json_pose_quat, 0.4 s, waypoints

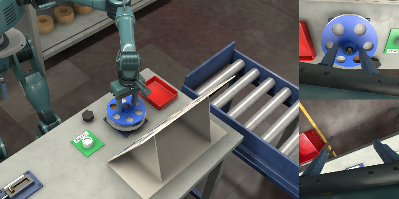R 394 -134 171, 0 0 -100, 0 100 0, 110. L 571 285 88, -1 -1 -100, -2 -100 1, 51. Base. Camera 1363 -247 1151, -53 43 -73, 56 83 7
{"right": {"position": [0.394, -0.134, 0.171], "rotation": [0.000, 0.000, 1.000, 0.000], "gripper": 0.110}, "left": {"position": [0.571, 0.285, 0.088], "rotation": [0.003, 1.000, -0.011, -0.006], "gripper": 0.051}, "base": [0.000, 0.000, 0.000]}

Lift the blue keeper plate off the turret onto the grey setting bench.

{"left": {"position": [0.572, 0.286, 0.078], "rotation": [0.001, 1.000, -0.011, -0.003], "gripper": 0.021}}
